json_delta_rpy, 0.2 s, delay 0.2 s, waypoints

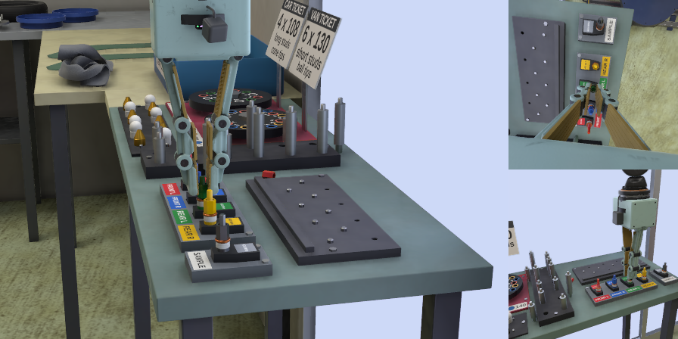R 650 -390 871, 0 0 -100, 4 100 0, 13. Camera -410 -229 1208, 93 -20 -29, -21 -98 0

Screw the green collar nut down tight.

{"arm": {"position": {"x": -0.4, "y": -0.1, "z": -0.3}, "rotation": {"roll": -0.2, "pitch": 0.2, "yaw": -37.3}, "grip": 0.06}}
